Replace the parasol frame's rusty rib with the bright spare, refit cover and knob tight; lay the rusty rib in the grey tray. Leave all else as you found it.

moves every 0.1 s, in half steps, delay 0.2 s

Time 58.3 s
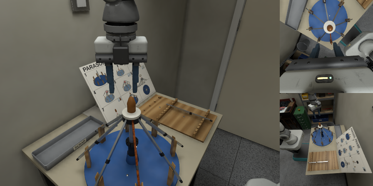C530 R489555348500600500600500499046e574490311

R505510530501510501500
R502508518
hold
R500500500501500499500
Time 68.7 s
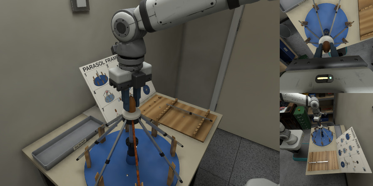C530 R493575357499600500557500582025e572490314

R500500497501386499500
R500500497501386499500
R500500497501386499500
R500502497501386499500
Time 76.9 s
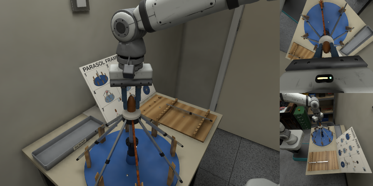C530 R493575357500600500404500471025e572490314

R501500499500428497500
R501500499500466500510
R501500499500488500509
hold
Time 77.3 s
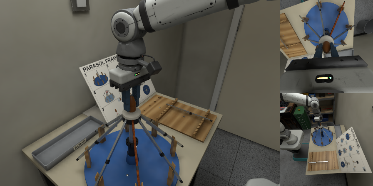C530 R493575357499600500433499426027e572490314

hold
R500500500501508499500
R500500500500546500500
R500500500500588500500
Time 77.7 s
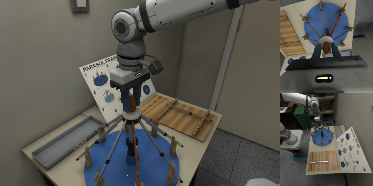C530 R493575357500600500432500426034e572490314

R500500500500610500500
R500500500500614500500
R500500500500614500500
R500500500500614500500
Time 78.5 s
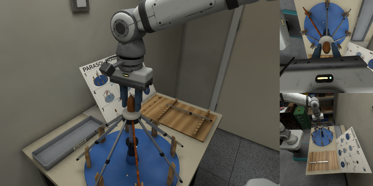C530 R493575357500600500424500565034e572490314

R500500500499614501500
R500500500500614500500
R500500500500614500500
R500500500501614501500
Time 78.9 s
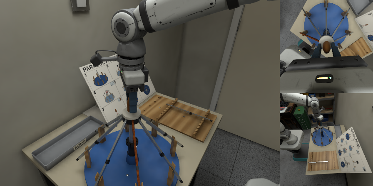C530 R493575357500600500497500600034e571490314

R501498499501614501500
R500500500500612500500
R500500500500612500500
R500500500500614500500
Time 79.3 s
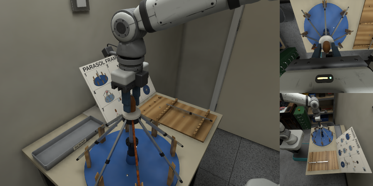C530 R493575357500600500571500570034e572490314

R500498500500614503500
R500500500500614503500
R501500501500614500500
R500500500500614500500
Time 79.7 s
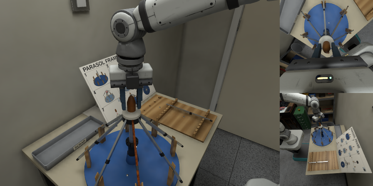C530 R493575357500600500600500495034e572490314

R500500500500614500500
R501500499501614501500
R500500500501614501500
R500500500499614501500
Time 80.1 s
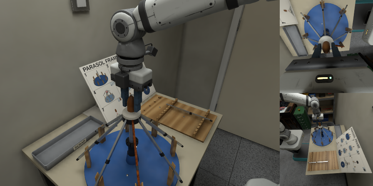C530 R493575357500600500564500423034e571490314

R500498500499614501500
R500498500500606500478
R500500500500572500500
R500500500500534500500
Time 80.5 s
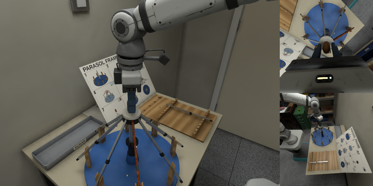C530 R493575357500600500489500401034e571490314

hold
hold
R501500499500500500500
hold
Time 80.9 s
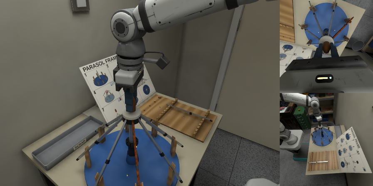C530 R493575357500600500474500403025e571491314

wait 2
R501500499500454500500
R501500499500408500500
R501500499501388499500
R501500499501386499500
R501500499500384500500
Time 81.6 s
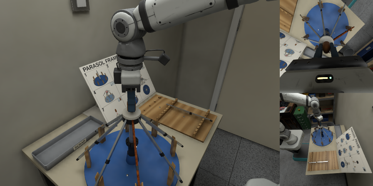C530 R493575357500600500525500403025e571490314

R501500499500384500500
R501500499501384499500
R501500499501384499500
R501500499500384500500
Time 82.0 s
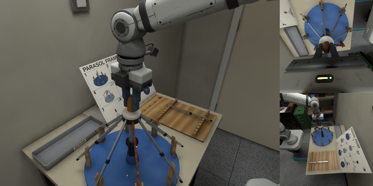C530 R493575357500600500588500452025e572490314

R501500499499386499500
R501500499500386497500
R501500499501384499500
R501500499500384497500
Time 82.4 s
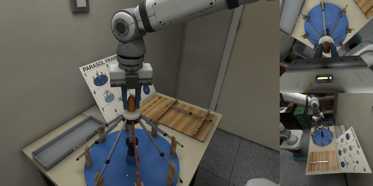C530 R493575357499600500595500532025e572490314

R501500499500386497500
R501500499500386497500
R501500499501386499500
R501502499501386499500
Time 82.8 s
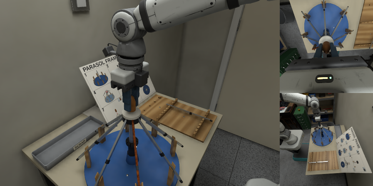C530 R493575357499600500540500592025e572490314

R501502499501386499500
R501502499501386499500
R501502499501386499500
R501502499501386499500
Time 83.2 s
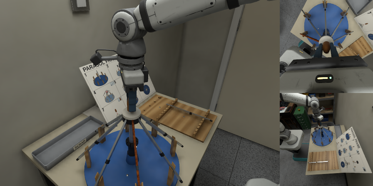C530 R493575357499600499460500592025e572490314

R501502499501386499500
R501502499501386499500
R501502499501386499500
R501502499501386499500
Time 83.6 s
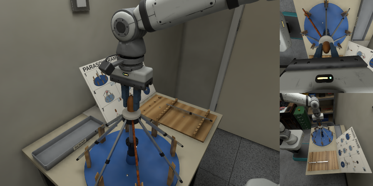C530 R493575357500600500405500533025e572490314

R501502499501386499500
R501502499500386497500
R501502499500394497500
R501502499501428499500
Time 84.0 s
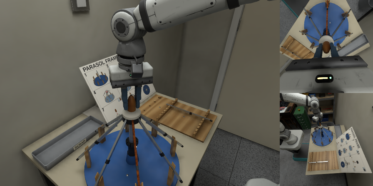C530 R493575357500600500412500453025e572490314

R501502499500466500510
R501502499499490499509
R501502499500498497500
hold
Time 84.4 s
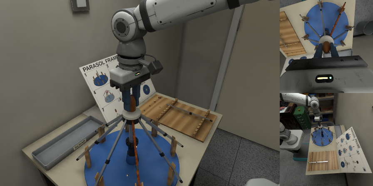C530 R493575357500600499433500426035e572490314

R500500500500508500500
R500500500501544501500
R500500500501584501500
R500498500500604500500
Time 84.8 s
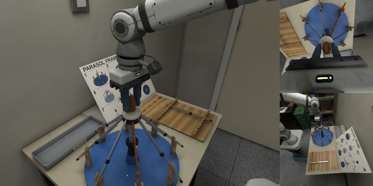C530 R493575357500600500424500435034e571490314

R500498500500608500500
R500500500500610500500
R500500500501610501500
R500500500501610501500
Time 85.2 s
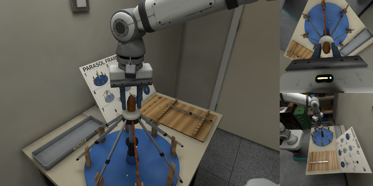C530 R493575357500600500400500506034e571490314

R500500500500608500500
R500500500499608501500
R500500500499608501500
R500500500500610500500
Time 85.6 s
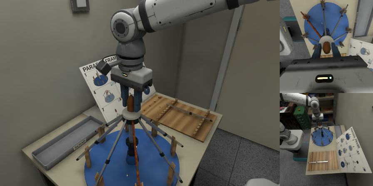C530 R493575357500600500434500575034e571490314

R500500500500610500500
R500500500501608501500
R500498500501608501500
R500498500500610500500
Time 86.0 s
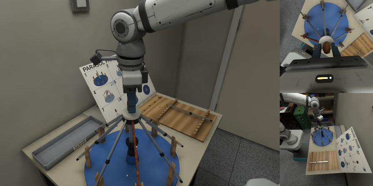C530 R493575357500600500507500600034e572490314

R500500500500610500500
R500500500500608500500
R500500500499608501500
R500500500499610501500
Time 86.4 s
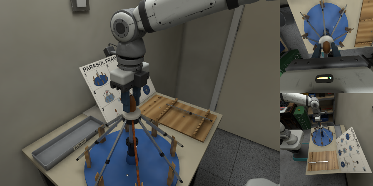C530 R493575357500600500576500565034e571490314

R500500500501610501500
R501500499501608501500
R500500500500608500500
R501500501500610500500
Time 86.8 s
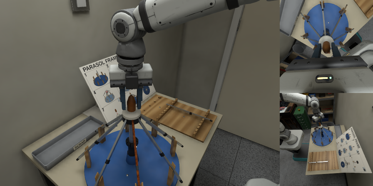C530 R493575357500600500600500492034e572490314

R500500500500610500500
R501498499501608501500
R500498500501608501500
R500500500501608501500
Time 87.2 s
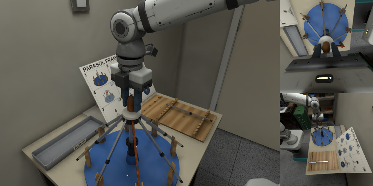C530 R493575357500600500564500423034e571490314

R500500500499602501478
R500500500499570501500
R500500500500534500500
hold
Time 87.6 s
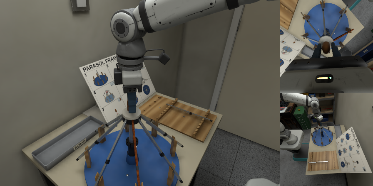C530 R493575357500600500502500400028e571490314

hold
R501500499500500500500
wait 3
R501500499500454500500
R501500499500408500500
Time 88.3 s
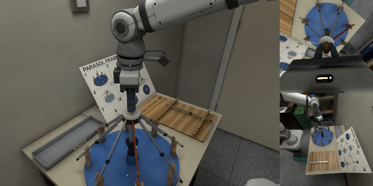C530 R493575357500600500497500400025e571490314

R501500499500386500500
R501500499501384499500
R501500499500382497500
R500500497500382497500
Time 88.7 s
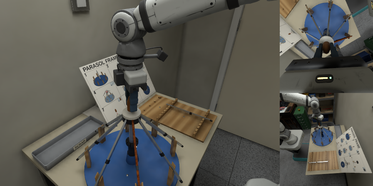C530 R493575357500600500555500417025e572490314

R500500497500384500500
R500500497499384499500
R500500497499384499500
R501500499499384499500
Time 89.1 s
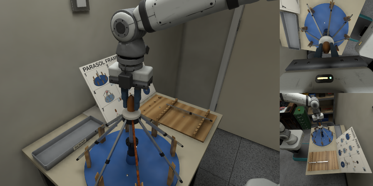C530 R493575357500600500599500485025e572490314

R501500499499384499500
R501500499500384497500
R501500499501384499500
R501500499500386497500
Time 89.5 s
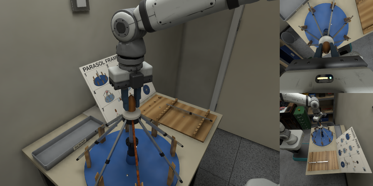C530 R493575357499600500577501563025e572490314

R501500499500386497500
R501500499501386499500
R501500499501384499500
R501500499501384499500
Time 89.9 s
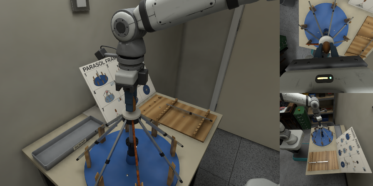C530 R493575357499600500505500600025e572490314

R501502499501386499500
R501502499501386499500
R501502499501386499500
R500500500501392499500
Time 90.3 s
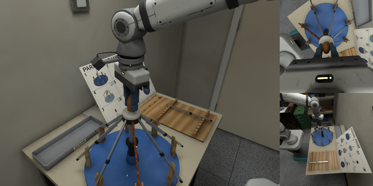C530 R493575357499600499430500571025e572490314

R500500500500432500500
R500498500500474500500
R501496499
R500494500
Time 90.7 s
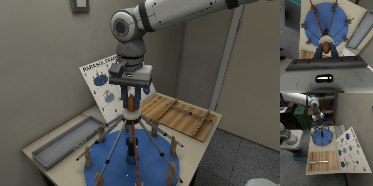C530 R493575357500600500402500518025e572490314

hold
hold
hold
R500494500
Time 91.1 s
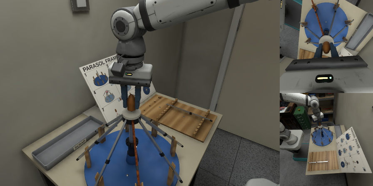C530 R493574357500600500402500518025e572490314

R500488500
R500484500
R501480501
R509470511500502500500
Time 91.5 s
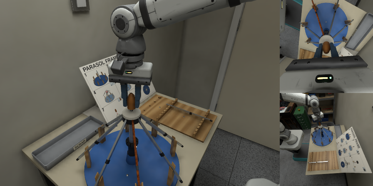C530 R493572357500600500402500518025e572490314

R519462524500508500500
R533466544500518500500
R544478560500528500500
R549490567500536500500
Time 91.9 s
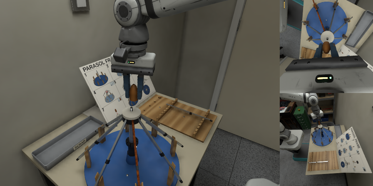C530 R497566362500600500403500524025e575490314

R549498567501538499500
R549506567501536499500
R549512567500536500500
R547518566500538500500
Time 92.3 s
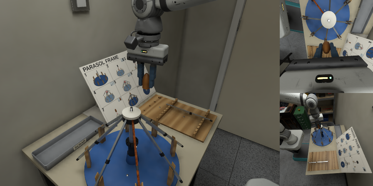C530 R507565376500600500412500548025e576490317

R546524565501538499500
R544528563501536499500
R546534562500536500500
R543540559500536500500
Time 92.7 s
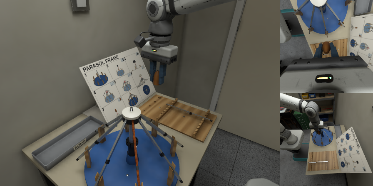C530 R516570390500600500429500570025e576491322

R540546556501536499500
R537552551501538499500
R534556548500538500500
R532562545500536500500
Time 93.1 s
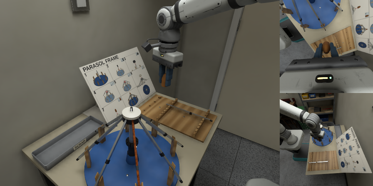C530 R525579402500600500450500587025e575493329

R529566539501536501500
R526570534503536500500
R521572530501538499500
R517576525500538500500
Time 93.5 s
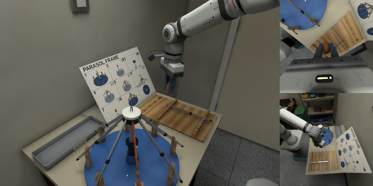C530 R531593410500600500475500597025e574496337

R514578522500536500500
R513578515500536500500
R510580513500536500500
R507582510501536501500
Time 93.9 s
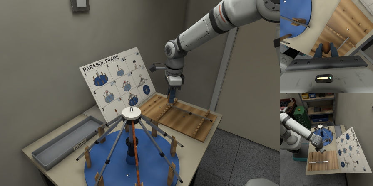C530 R534612416500600499506501600025e571501346

R504582507501532501500
R503572503500522500500
R501558501500512500500
R501540501
